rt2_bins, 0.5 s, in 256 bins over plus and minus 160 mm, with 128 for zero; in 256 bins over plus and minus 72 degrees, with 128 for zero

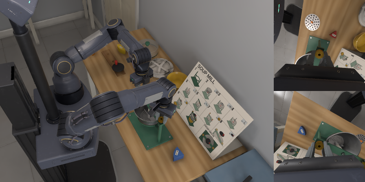R 461 -220 209, 0 0 -100, -65 76 0, 29. L 427 -13 209, 0 0 -100, 93 36 0, 29. Base. Camera 152 -863 1225, 19 63 -76, 96 -28 0

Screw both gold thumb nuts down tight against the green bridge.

0 128 128 128 128 128 128 153 128 128 128 128 128 128 153 128 128 128
